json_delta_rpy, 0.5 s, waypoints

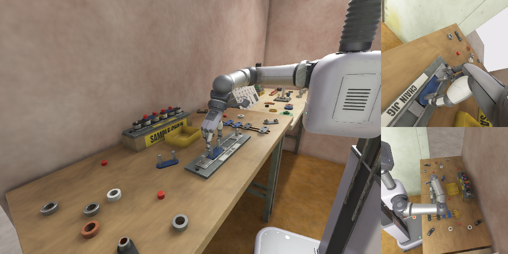R 390 101 59, -3 -12 -99, 26 96 -12, 39, tips 13 4 104, 13 73 105, 5 38 53, -9 37 47. Base. Camera 233 609 340, 40 -84 -38, -91 -41 -6

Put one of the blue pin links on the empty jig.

{"arm": {"position": {"x": -2.2, "y": -6.4, "z": -5.7}, "rotation": {"roll": 6.9, "pitch": -1.5, "yaw": -0.1}, "grip": 0.30, "thumb": {"thumb_x": 0.1, "thumb_y": 14.6, "thumb_z": 0.3}, "index": {"index_x": 0.0, "index_y": -13.0, "index_z": 0.2}, "middle": {"middle_x": 0.0, "middle_y": 0.0, "middle_z": -0.1}, "ring": {"ring_x": 0.0, "ring_y": 0.1, "ring_z": 0.0}}, "base": {"forward": 0.0, "left": 0.3, "turn_left": 0.0}}
